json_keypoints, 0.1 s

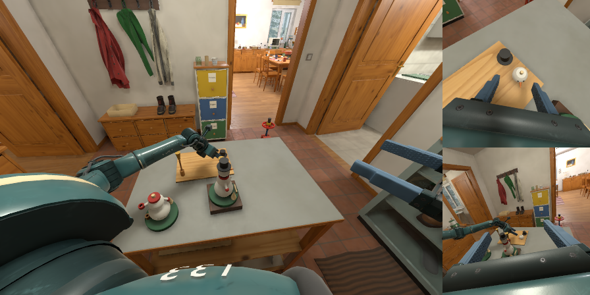R 409 -123 418, 55 84 -7, 84 -55 -2, 110. L 605 322 101, 58 -20 -79, -33 -95 1, 68. Base. Camera 106 39 595, 70 35 -62, 45 -89 0
{"right": {"points": [343.9, -223.7, 426.8, 354.9, -87.9, 419.4, 463.7, -159.1, 417.4]}, "left": {"points": [535.2, 346.1, 196.3, 590.2, 280.3, 101.6, 618.8, 363.0, 101.1]}, "base": [0.0, 0.0, 0.000]}

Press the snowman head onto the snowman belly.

{"left": {"points": [548.8, 318.9, 174.7, 606.9, 260.4, 77.1, 626.8, 345.7, 77.2]}, "base": [0.0, 0.1, 0.000]}
